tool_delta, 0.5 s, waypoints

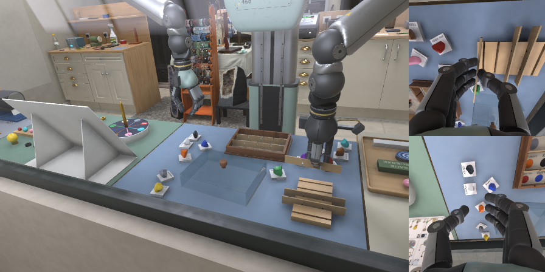R -93 347 915, -1 100 0, 91 1 -41, 30, tips 0 -24 145, 23 23 147, 0 23 147, -23 23 147. L 276 425 630, 4 99 10, -49 11 -87, 0, tips 0 9 144, 23 -6 147, 0 -7 146, -23 -7 147. Base. Camera 1310, -4 45 89, 100 9 0

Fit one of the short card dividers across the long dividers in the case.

R500499500500500500501t500500500i500500500m500500500r500500500 L390442502501507568500t500485493i500509497m500506498r500508497 B500500500
